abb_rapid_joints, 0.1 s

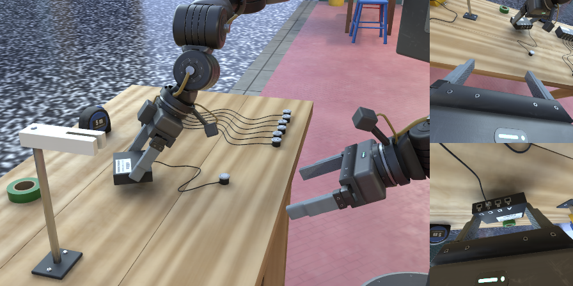R joints 86 16 -99 63 -63 -31 151, 751 -210 47, 56 -18 -81, 31 95 0, 94. L joints 89 38 -123 114 6 -29 -90, 585 80 85, 60 -63 -48, -73 -69 0, 110. Torso joints 698. Camera 1010 584 467, -43 -80 -42, -88 48 -1
T_ROB_R: MoveAbsJ [86.0,16.0,-98.9,63.1,-62.6,-31.0,151.0], vmax, fine, tool0;
T_ROB_R: g_MoveTo 94.0;
T_ROB_L: MoveAbsJ [89.3,37.6,-123.4,113.9,5.5,-29.3,-89.8], vmax, fine, tool0;
T_ROB_L: g_MoveTo 110.0;
Set_torso [698.5];

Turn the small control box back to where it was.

T_ROB_R: MoveAbsJ [85.5,13.3,-98.0,53.5,-65.1,-31.2,153.6], vmax, fine, tool0;
T_ROB_R: g_MoveTo 84.5;
